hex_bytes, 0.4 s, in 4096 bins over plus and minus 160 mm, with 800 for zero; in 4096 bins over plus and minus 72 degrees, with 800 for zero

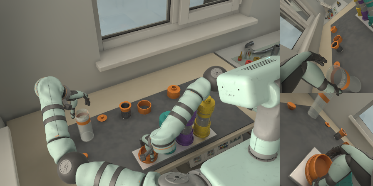R 8 840 618, 0 100 1, -41 0 91, 64, tips 12 0 104, 18 77 105, 3 77 105. L -259 705 731, 0 100 0, -54 0 -84, 75, tips 13 4 105, 18 -83 105, 3 -83 105. Base. Camera 886, -2 65 76, 100 3 0

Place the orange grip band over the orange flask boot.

80F8526218008008000587FF7B280080184A8017FF857801800800800800800800153800800800800800800800800800800800800
